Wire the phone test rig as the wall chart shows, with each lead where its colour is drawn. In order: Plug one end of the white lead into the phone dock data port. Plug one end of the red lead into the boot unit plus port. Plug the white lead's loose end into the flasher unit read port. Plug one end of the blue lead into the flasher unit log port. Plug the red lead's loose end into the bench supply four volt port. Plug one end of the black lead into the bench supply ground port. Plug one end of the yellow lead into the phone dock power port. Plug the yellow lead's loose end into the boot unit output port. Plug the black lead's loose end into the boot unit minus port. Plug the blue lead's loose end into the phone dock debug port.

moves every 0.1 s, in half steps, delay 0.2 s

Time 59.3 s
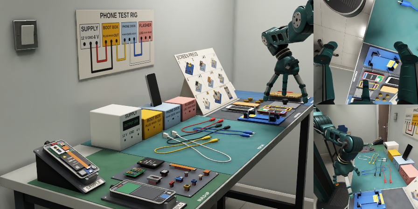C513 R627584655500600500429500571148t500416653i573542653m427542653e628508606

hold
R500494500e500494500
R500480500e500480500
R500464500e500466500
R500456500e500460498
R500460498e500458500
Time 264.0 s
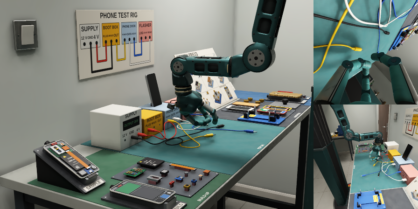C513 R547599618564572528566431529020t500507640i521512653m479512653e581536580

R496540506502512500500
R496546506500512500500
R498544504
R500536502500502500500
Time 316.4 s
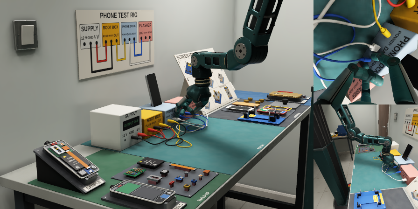C513 R527602662449580530431440540036t500529606i522513654m480512654e579532597

R548440470505500508500i494496498m507496498
R548440468504500506500
R548440468502500506500i497498498m505497498
R548442470502500504500
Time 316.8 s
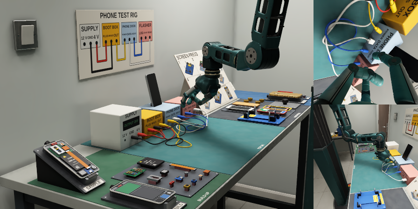C513 R535590657444576533434435538040t500529606i523513655m475515654e586535587

R548444472502500504500
R544450475502500504500
R533460479
R521472486500498502500
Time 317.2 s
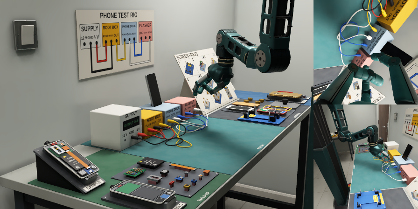C513 R545578651442573535436432537035t500529606i520512653m479512652e592536578

R510488493
hold
hold
R500500500
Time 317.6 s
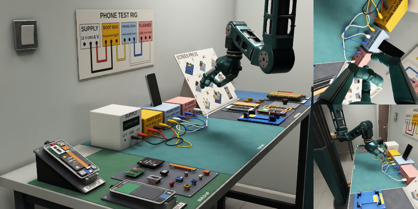C513 R550571647440572535437431536034t500529606i520512653m479512652e593537574

Rt500494517i514508500m485508500
Rt500480533i520511502m480512502
Rt500472534i525514503m476514503
Rt500478517i525514501m475514501
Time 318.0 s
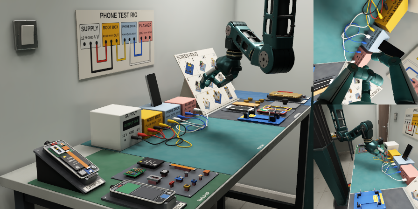C513 R550571647440572535437431536038t500528611i523513653m476514652e593537574

Rt500476512i522513499m479512499
Rt500459517i518510498m483510498
Rt500456516i513508499m488507499
Rt500453508i510506499m491505500
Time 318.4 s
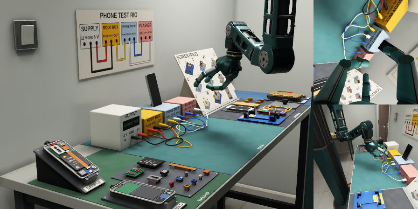C513 R550572647440572535437431536067t500498644i553531655m446531655e593537574

Rt500458497i509505498m492505499
Rt500463492i507504498m493504498
Rt500475493m495503499
Ri502501500
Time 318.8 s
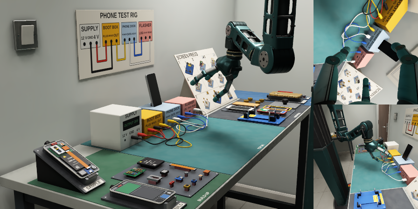C513 R550571647440572535437431536129t500439659i569540654m432539654e593537574

Rt500496499
Rt500501500
hold
hold
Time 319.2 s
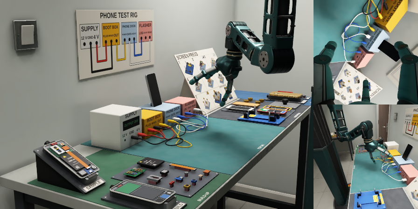C513 R550571647440572535437431536148t500414653i573542652m427542653e593537574

hold
hold
hold
hold
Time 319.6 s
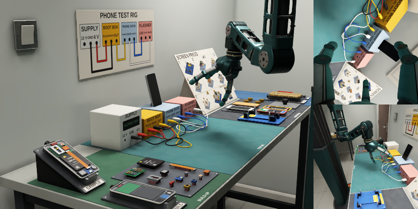C513 R550571648440572535437431536148t500416653i573542653m427542653e593537574

hold
hold
hold
hold
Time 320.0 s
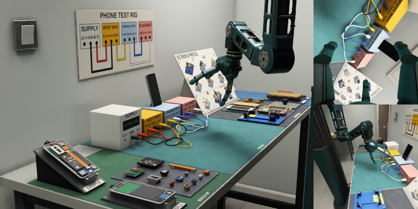C513 R550571648440572535437431536148t500416653i573542653m427542653e593537574

done
